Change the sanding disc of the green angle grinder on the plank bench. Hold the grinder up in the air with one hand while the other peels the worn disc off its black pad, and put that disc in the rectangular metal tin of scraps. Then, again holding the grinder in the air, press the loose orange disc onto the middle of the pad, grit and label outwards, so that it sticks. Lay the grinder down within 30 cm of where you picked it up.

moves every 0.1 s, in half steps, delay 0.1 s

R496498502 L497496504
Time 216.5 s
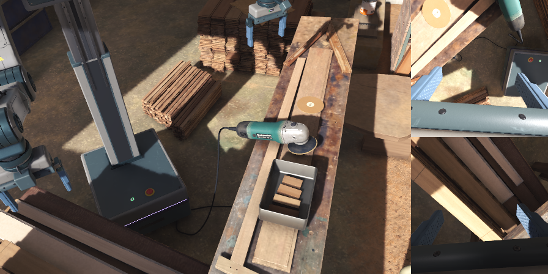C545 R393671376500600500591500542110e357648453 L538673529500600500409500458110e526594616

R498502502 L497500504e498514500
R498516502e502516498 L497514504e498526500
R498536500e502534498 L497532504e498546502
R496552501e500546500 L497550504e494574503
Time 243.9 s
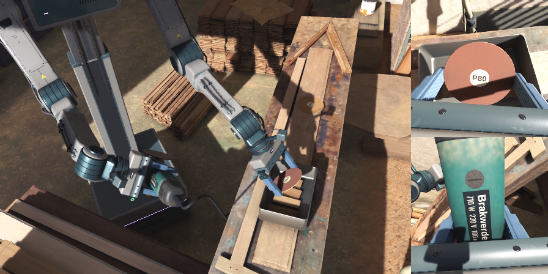C545 R461703407585553506462569438059e368681482 L544728420554576465445500416100e470676519

L504526498500500500510
hold
hold
L497494504
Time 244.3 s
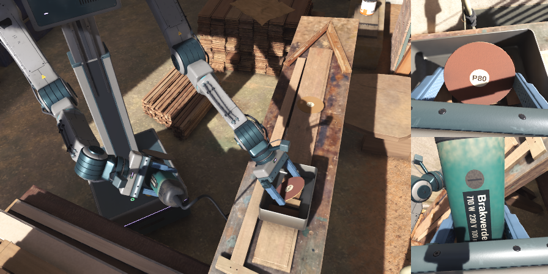C545 R461703407585553506462569438059e368681482 L546735418554577465445500416100e472673516

hold
hold
hold
hold
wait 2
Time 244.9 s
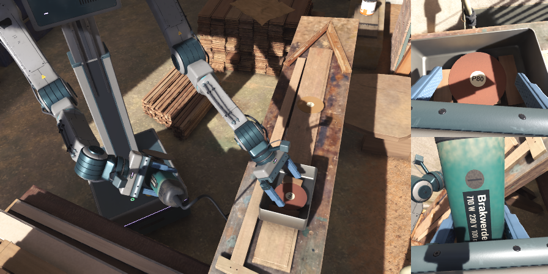C545 R461703407585553506462569438059e368681482 L546735418554577465445500416110e472673516

L496490502
hold
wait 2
L491478507
L487462510
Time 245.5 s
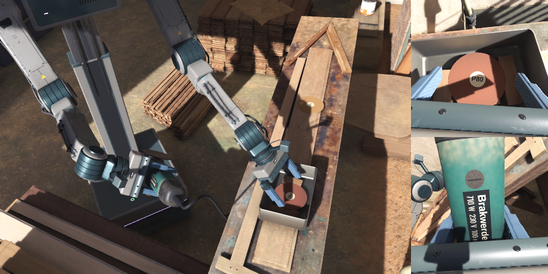C545 R461703407585553506462569438059e368681482 L546735418554577465445500416110e472672515

L482438518
L481420529500498502500
L488412548502498504500
L499418569503496508500
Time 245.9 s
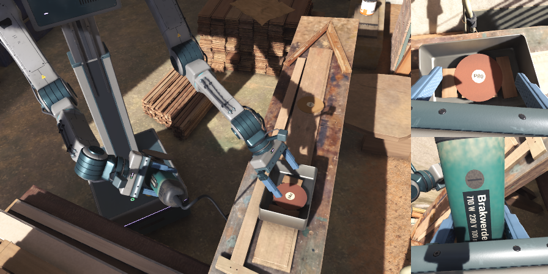C545 R461703407585553506462569438059e368681482 L543725421553577465446500416110e470677520

L518440594506494513500
L535462617508492519500
L547482633511490521500
L552492643511490523500
